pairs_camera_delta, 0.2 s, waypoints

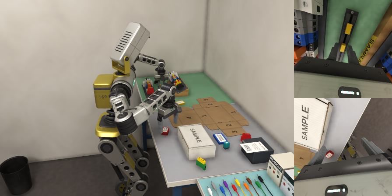R 112 147 1339, 4 90 44, -70 34 -63, 110. L 124 -91 2161, 3 90 44, 98 -11 15, 29. Base. Camera 896, -4 -90 -44

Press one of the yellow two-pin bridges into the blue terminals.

R: position x=+0 y=+0 z=+0 | L: position x=+0 y=-1 z=+0 grip=-29
